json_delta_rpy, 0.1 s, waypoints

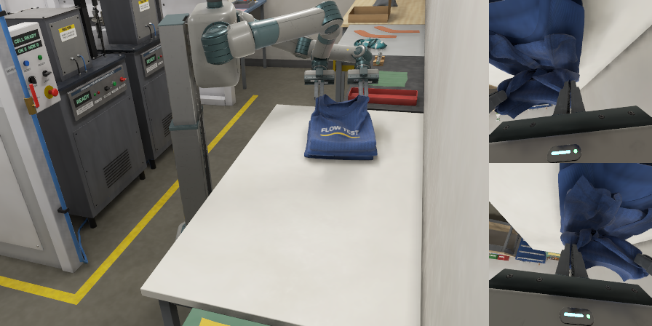R 460 -49 967, -12 -81 -57, 99 -15 0, 6. L 644 -76 967, -12 -81 -57, 99 -14 0, 4. Base. Camera 217 -1814 1687, -5 87 -49, 100 1 -7

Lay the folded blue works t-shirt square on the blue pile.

{"right": {"position": {"x": 2.5, "y": 18.2, "z": -17.7}, "rotation": {"roll": 1.1, "pitch": -0.3, "yaw": 0.1}, "grip": 0.00}, "left": {"position": {"x": 2.6, "y": 18.1, "z": -18.0}, "rotation": {"roll": 1.1, "pitch": -0.1, "yaw": 0.2}, "grip": 0.00}, "base": {"forward": 0.5, "left": -0.8, "turn_left": 0.0}}
